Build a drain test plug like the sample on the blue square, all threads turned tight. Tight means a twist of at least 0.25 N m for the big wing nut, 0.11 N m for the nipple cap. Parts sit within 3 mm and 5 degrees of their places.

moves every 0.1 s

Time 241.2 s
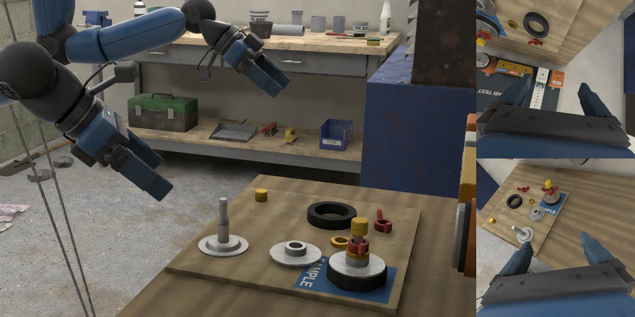C518 R472581464569569520524505403094e371553503 L522573579576562479524504597094e400553604

L500500500500500500460
R500492500 L502501495492495503460
R500479500 L506503487481486508460
R500466500 L509505480471478512460
R500459500 L511506476465473515461
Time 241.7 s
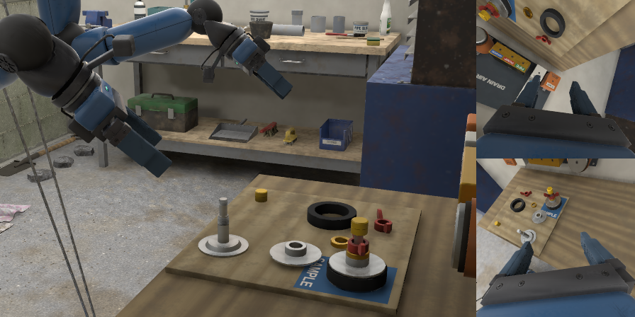C518 R471570464569569520524505403094e372553502 L525574573573564476498537593052e405553603

R500462500 L512507474462471517500
R501471500 L512506473462470518500
R500483500 L512506474463469518500
R500493500 L511506474464469519500
L511506474464468520500
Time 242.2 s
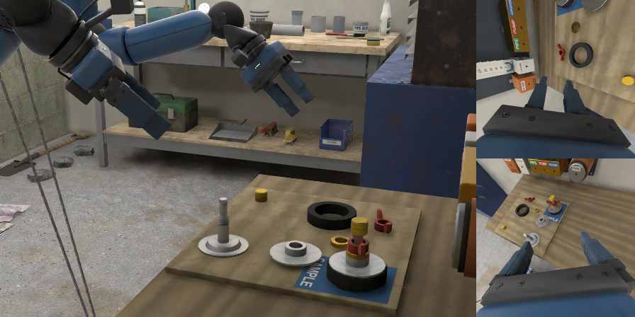C518 R472559464569570520524505403094e376553499 L531578560566569470443572540034e417551599

L512506474465468520500
L512506474466468521500
L511506474466467522500
L511506474467466522500
L512505474469466523500
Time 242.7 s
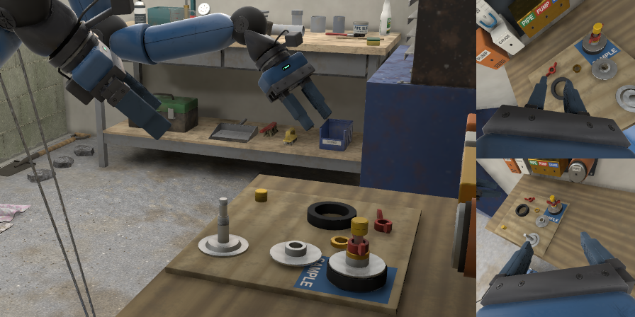C518 R472559464569569520524505403094e376553499 L538582544557573462422533447034e429547594

L510504477473471520500
L507503482479477516500
L504502489487485511500
hold
L500500500
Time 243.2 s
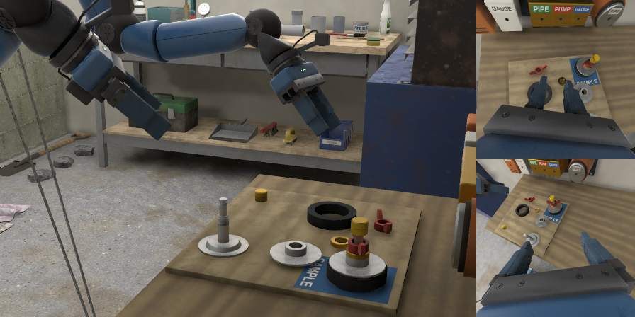C518 R472559464569569520524505403094e376553499 L541583537553574459439500421034e436544590

L500500501500500500500
hold
R500501500 L500501500
R500507500e500507500 L499507500e499508500
R500514500e500515500 L499514500e499516500
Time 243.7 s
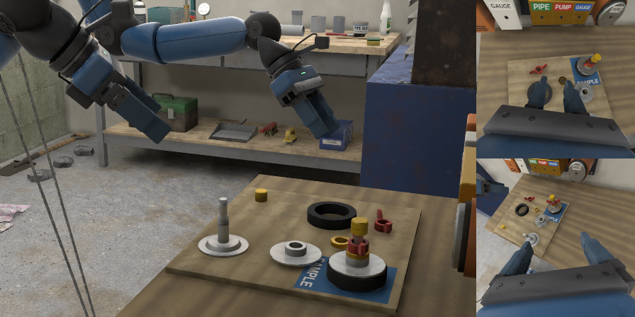C518 R472562464569569520524505403094e376554499 L541586537553574459439500421034e436545590

R500520500e500520500 L500520500e499520500
R500524500e499520501 L501524500e500520500
R500524500e499520501 L500524500e500521500
R500522500e499520501 L500522500e499521500
R500520500e500520500 L500521500e499521500
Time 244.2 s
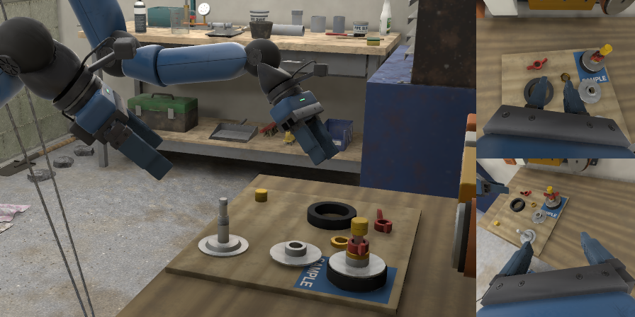C518 R472573464569569520524505403094e375565499 L541597537553574459439500421034e436556590

R499520500e500520500 L500520500e500521500
R499519500e500521500 L500519500e499521500
R500520500e500521500 L500520500e499521500
R500519500e501521499 L499519500e499521500
R500520500e500521500 L499520500e499521500
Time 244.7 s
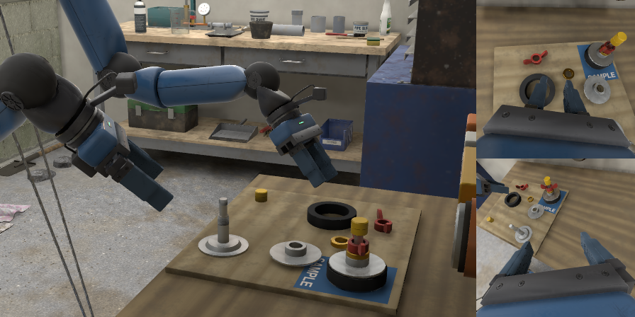C518 R472586464569569520524505403094e375576499 L541610537553574459439500421034e436568590

R500520500e500521500 L500520500e500521500
R500519500e501521500 L500519500e500521500
R500514500e502521498 L500514500e500521500
R500508500e502513498 L500508500e500514500
hold
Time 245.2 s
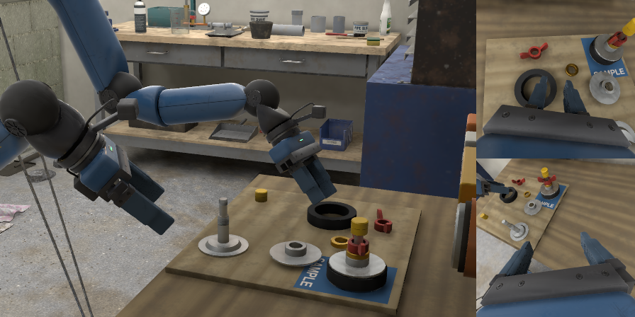C518 R472593464569569520524505403094e376587499 L541617537553574459439500421034e436578590

hold
hold
hold
hold
L500513500
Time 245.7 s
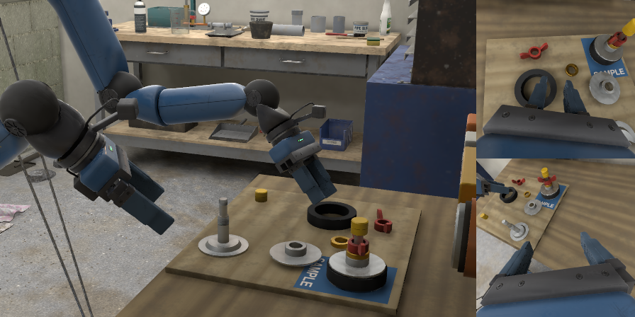C518 R472593464569569520524505403094e376587499 L541617537553574459439500421034e436578590

L500525499
L500526499
L500520500
L500512500
hold
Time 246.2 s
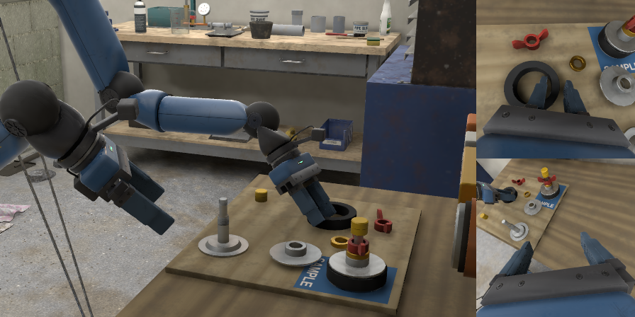C518 R472593464569569520524505403094e376587499 L541628537553574459439500421034e436578590

hold
L499500501500500500466
hold
hold
L500499500
hold
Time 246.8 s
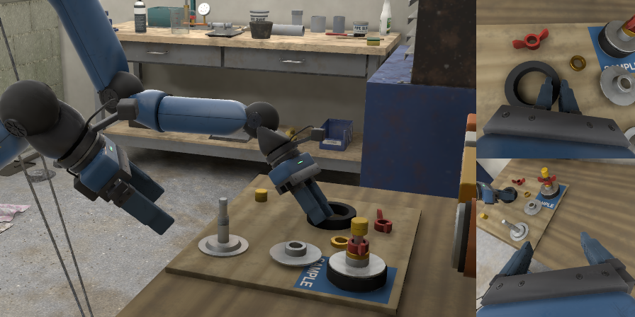C518 R472593464569569520524505403094e376587499 L541628537553574459439500421017e436578590

hold
hold
hold
L496489498500502500500
L490478495500504500500
L478474489500505500500
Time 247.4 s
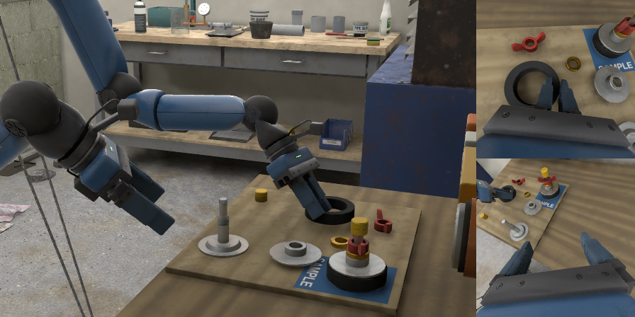C518 R472593464569569520524505403094e376587499 L539624536552574457437500423017e434579590

L468474484501506500500
L461476481501507500500
L459479480500507501500
L459480480500507501500
L459480480500507500500
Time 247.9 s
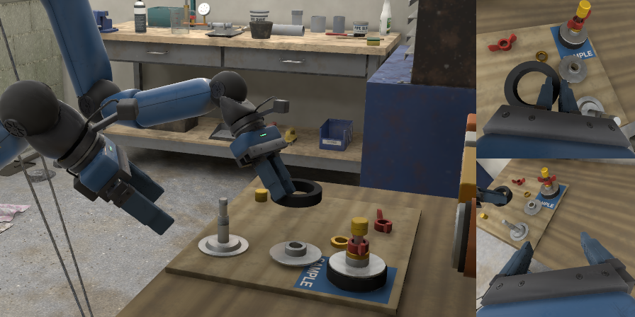C518 R472593464569569520524505403094e376587499 L519611526546575452428500431017e423583592

L459480479499507500500
L458481479499507500500
L458480479500507500500
L458481480500507500500
L459487480499508500500
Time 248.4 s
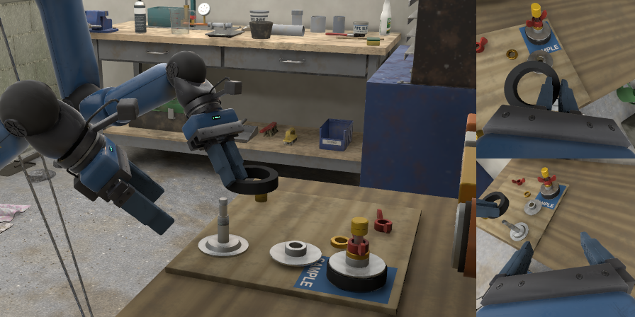C518 R472593464569569520524505403094e376587499 L496601515540575447420500441017e414585593

L463493481499508500500
L475504487500507500500
L488511494500505500500
L496510498
hold
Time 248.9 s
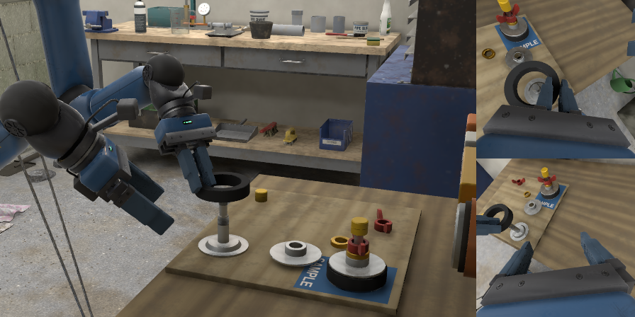C518 R472593464569569520524505403094e376587499 L484602509534574442414500449017e410586595

hold
hold
L500509500
L501520499
L501529499
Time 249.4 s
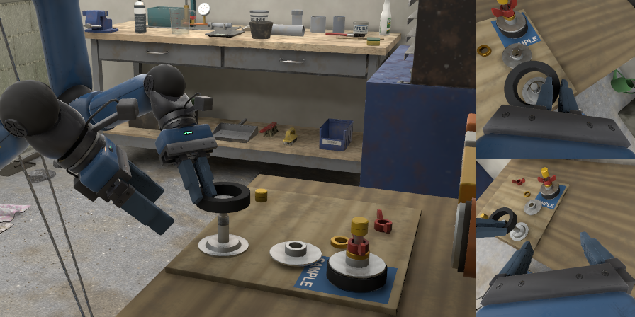C518 R472593464569569520524505403094e376587499 L485608509534574442414500449017e409586595

L500534500
L499535501
L499531501
L500523501
L500515500
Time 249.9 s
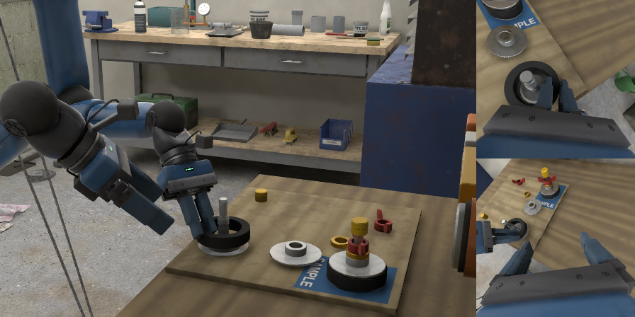C518 R472593464569569520524505403094e376587499 L485625509534574442414500449017e407586598

L500511500
L500508500
L500504500
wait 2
L500501500500500500510
L500501500500500500506
hold
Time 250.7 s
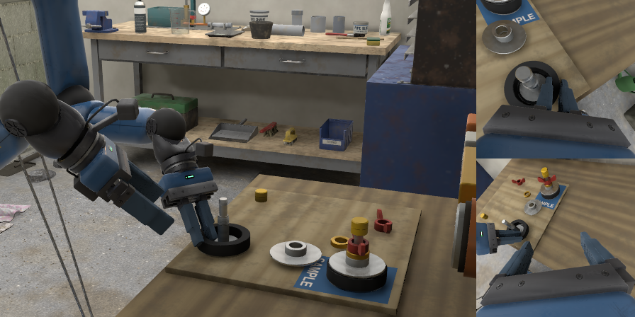C518 R472593464569569520524505403094e376587499 L485627509534574442414500449017e407586598

hold
hold
hold
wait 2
R500496500 L500487500
R500492500 L500472500500499500500
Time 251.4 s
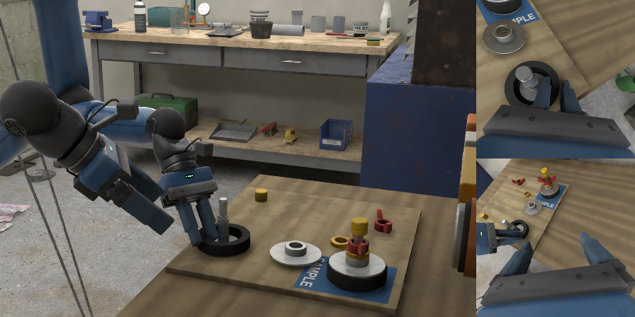C518 R472593464569569520524505403094e376587499 L485627509534574442414500449023e407586598

L500459500500497500500
R499498500 L502451500500497500500
R499499500 L512451499500496500500
L524459497500496500529
L537482494500496500500
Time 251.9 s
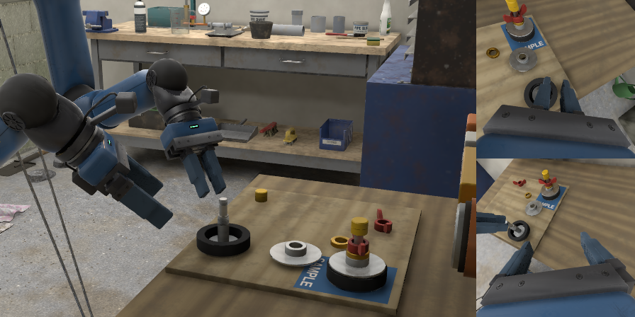C518 R471591464569569520524505403094e377587498 L490602508538574444417500444023e413585592

L546505492500496500500
L549519492500496500500
L548524493499497499500
L545525494499497499500
L541523495500497500500
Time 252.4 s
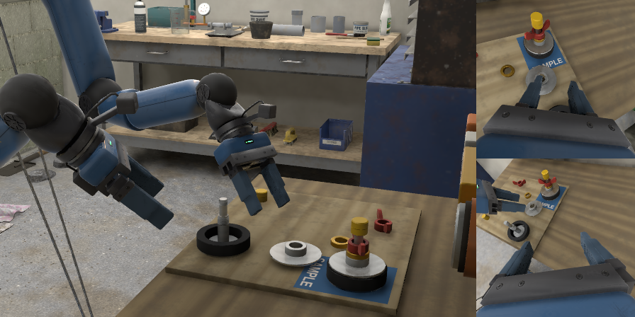C518 R472591464569569520524505403094e377587498 L515610504541574447421500439052e428580583

L533518495500498500500
L523513497500498499500
L511507499
hold
hold
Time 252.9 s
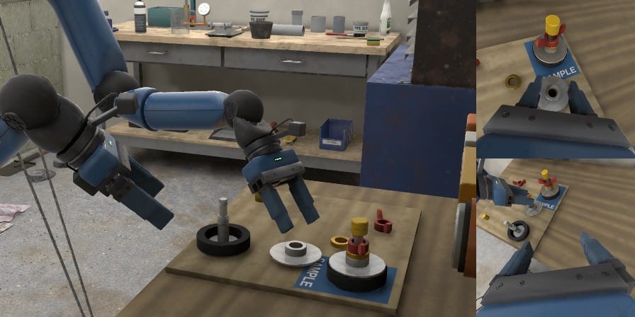C518 R472591464569569520524505403094e377587498 L526616503543574448423500437052e435576579

L499500500
L500502499
L500513499
L500524500
L500526500
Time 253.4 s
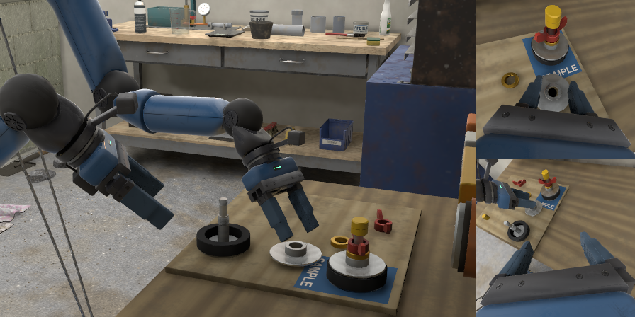C518 R471591464569569520524505403094e377587498 L526622502543574448423500437052e435576579

L500520500
L499511501
L499504501
hold
L500500500500500500460
L500500500500500500460
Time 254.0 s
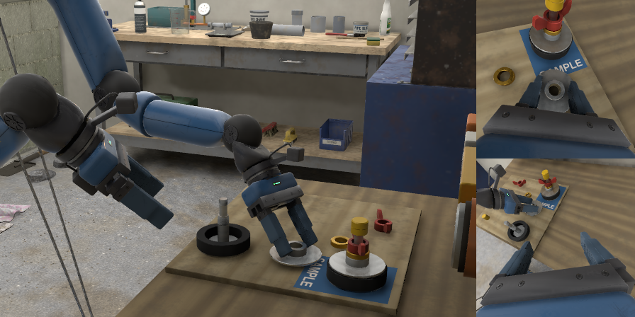C518 R471591464569569520524505403094e377587498 L526628503543574448423500437052e436575579

L500500500500500500460
hold
L500500500500500500462
hold
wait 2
L500488500
